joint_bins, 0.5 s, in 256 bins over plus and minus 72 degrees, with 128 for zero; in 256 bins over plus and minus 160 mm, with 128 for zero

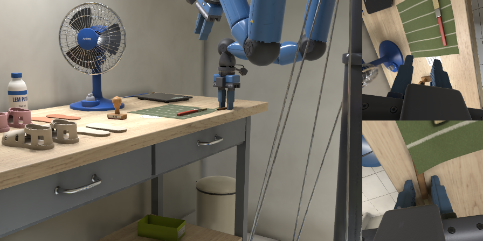R joints -4 1 94 0 -95 -77, 441 -190 862, 0 0 -100, 99 -15 0, 28. L joints -28 1 142 0 -111 -92, 415 39 1137, 47 -25 -85, -74 42 -53, 30. Torso joints 794. Base. Camera -456 1414 1124, 56 -81 -17, -82 -57 1

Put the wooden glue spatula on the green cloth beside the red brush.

128 128 128 128 128 129 0 128 128 128 128 128 128 82 128 128 128 128
